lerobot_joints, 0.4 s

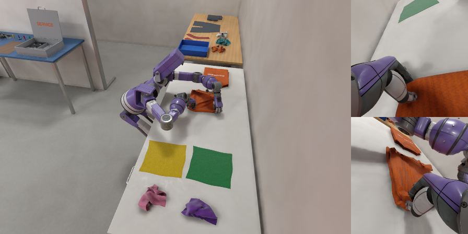R joints 123 45 -81 136 -114 60 -143, 418 12 819, 6 9 -99, 50 86 11, 1, tips 17 46 119, 20 62 124, 4 62 124, -12 63 122. L joints 121 26 -71 76 83 -76 -7, 636 46 818, -9 12 -99, -58 80 15, 25, tips 15 -23 125, 21 -63 126, 4 -64 126, -13 -64 121. Torso joints 222. Base. Camera 730 -1396 1956, -23 72 -66, 95 32 2
{"right_j1.pos": 122.6, "right_j2.pos": 44.5, "right_j3.pos": -81.1, "right_j4.pos": 136.1, "right_j5.pos": -113.9, "right_j6.pos": 60.0, "right_j7.pos": -143.2, "right_grip.pos": 1, "right_thumb_x.pos": 16.6, "right_thumb_y.pos": 45.5, "right_thumb_z.pos": 119.0, "right_index_x.pos": 20.5, "right_index_y.pos": 61.7, "right_index_z.pos": 124.3, "right_middle_x.pos": 3.9, "right_middle_y.pos": 61.5, "right_middle_z.pos": 123.5, "right_ring_x.pos": -12.4, "right_ring_y.pos": 62.5, "right_ring_z.pos": 122.4, "left_j1.pos": 121.2, "left_j2.pos": 25.7, "left_j3.pos": -70.7, "left_j4.pos": 75.8, "left_j5.pos": 82.7, "left_j6.pos": -75.9, "left_j7.pos": -6.6, "left_grip.pos": 26, "left_thumb_x.pos": 14.9, "left_thumb_y.pos": -23.4, "left_thumb_z.pos": 125.0, "left_index_x.pos": 20.9, "left_index_y.pos": -62.5, "left_index_z.pos": 126.1, "left_middle_x.pos": 4.0, "left_middle_y.pos": -63.6, "left_middle_z.pos": 125.8, "left_ring_x.pos": -12.7, "left_ring_y.pos": -64.5, "left_ring_z.pos": 121.3, "t1.pos": 222.3, "forward.pos": 0.0, "left.pos": 0.0, "turn_left.pos": 0.0}

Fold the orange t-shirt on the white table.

{"right_j1.pos": 122.4, "right_j2.pos": 44.6, "right_j3.pos": -81.3, "right_j4.pos": 136.0, "right_j5.pos": -113.9, "right_j6.pos": 60.0, "right_j7.pos": -143.3, "right_grip.pos": 0, "right_thumb_x.pos": 19.0, "right_thumb_y.pos": 65.6, "right_thumb_z.pos": 109.4, "right_index_x.pos": 19.8, "right_index_y.pos": 41.8, "right_index_z.pos": 116.6, "right_middle_x.pos": 4.0, "right_middle_y.pos": 52.9, "right_middle_z.pos": 120.5, "right_ring_x.pos": -12.5, "right_ring_y.pos": 56.6, "right_ring_z.pos": 121.9, "left_j1.pos": 120.9, "left_j2.pos": 25.8, "left_j3.pos": -70.8, "left_j4.pos": 75.9, "left_j5.pos": 82.6, "left_j6.pos": -75.5, "left_j7.pos": -6.6, "left_grip.pos": 3, "left_thumb_x.pos": 15.0, "left_thumb_y.pos": -26.1, "left_thumb_z.pos": 124.4, "left_index_x.pos": 20.9, "left_index_y.pos": -53.5, "left_index_z.pos": 124.9, "left_middle_x.pos": 3.9, "left_middle_y.pos": -56.1, "left_middle_z.pos": 124.7, "left_ring_x.pos": -12.7, "left_ring_y.pos": -58.1, "left_ring_z.pos": 121.3, "t1.pos": 222.1, "forward.pos": 0.0, "left.pos": -0.1, "turn_left.pos": 0.0}
